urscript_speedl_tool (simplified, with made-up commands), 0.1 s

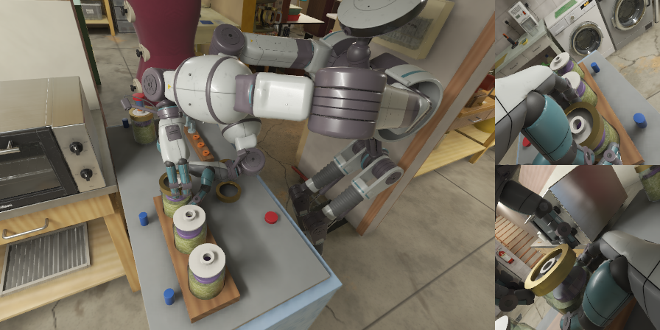R -139 590 527, -51 34 -79, -84 0 54, 79, tips 21 8 153, 34 108 155, 9 107 154. L -143 517 521, 2 100 0, -45 1 89, 78, tips 21 -9 153, 34 -107 155, 9 -108 154. Camera 673, 7 64 76, 99 -11 0

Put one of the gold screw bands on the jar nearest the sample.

right: speedl(in_tool([0.000, 0.000, 0.000, 0.00, 0.00, 0.00]), a=5)
right: rq_move(117)
right: set_thumb([0.000, 0.000, 0.000])
right: set_index([0.000, 0.000, 0.000])
right: set_middle([0.000, 0.000, 0.000])
left: speedl(in_tool([-0.002, 0.002, 0.007, 0.00, 0.00, 0.00]), a=5)
left: rq_move(119)
left: set_thumb([0.000, 0.000, 0.000])
left: set_index([0.000, 0.000, 0.000])
left: set_middle([0.000, 0.000, 0.000])
